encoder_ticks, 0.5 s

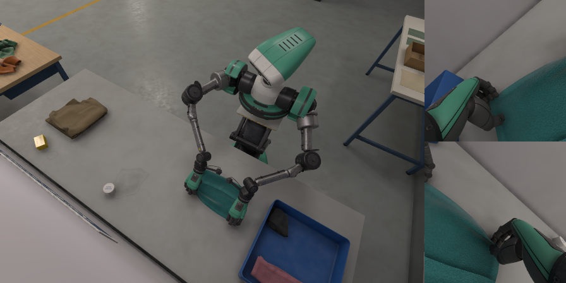R joints 105 24 -123 79 63 -44 75, 639 -95 17, 0 0 -100, 100 0 0, 2, tips 16 43 122, 21 61 125, 4 59 125, -12 54 121, -28 57 109. L joints 70 32 -70 77 38 -62 49, 656 141 17, 2 0 -100, -100 -1 -2, 39, tips 14 -20 124, 21 -74 125, 4 -74 125, -13 -74 122, -27 -76 109. Torso joints 240. Base. Camera 1018 168 1161, -51 -25 -82, -50 86 5
3238,2320,650,2946,2759,1546,2903,2,16,43,122,21,61,125,4,59,125,-12,54,121,-28,57,109,2841,2411,1254,2926,2486,1347,2605,39,14,-20,124,21,-74,125,4,-74,125,-13,-74,122,-27,-76,109,240,0,0,2048

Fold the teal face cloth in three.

3233,2314,650,2934,2778,1544,2885,0,17,51,118,20,52,122,4,55,124,-12,54,121,-28,58,109,2834,2415,1252,2933,2479,1352,2612,13,16,-39,120,21,-63,123,4,-68,124,-13,-67,122,-27,-69,109,240,0,0,2048
